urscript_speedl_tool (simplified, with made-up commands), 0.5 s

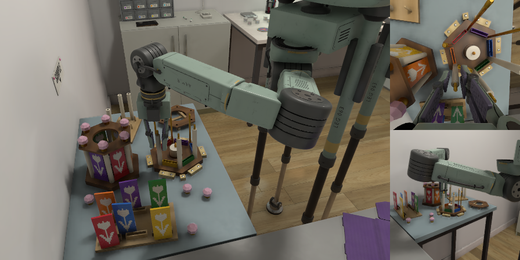R -110 513 654, 0 100 1, 100 0 4, 23. Base. Camera 617, 0 59 81, 100 1 0

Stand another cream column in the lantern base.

speedl(in_tool([0.022, -0.025, -0.140, 0.00, 0.00, 0.00]), a=5)
rq_move(205)
set_base([0.000, 0.000, 0.000])
